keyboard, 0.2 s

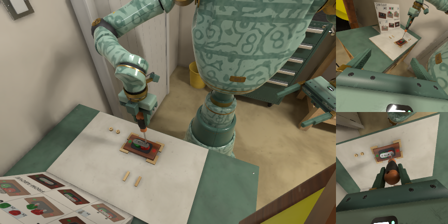R -96 476 384, 0 100 0, 92 0 -40, 33. L 388 403 368, -90 39 -20, -24 -5 97, 110. Base. Camera 709, -1 75 66, 100 1 0

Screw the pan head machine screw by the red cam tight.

R> w1 q25 x9
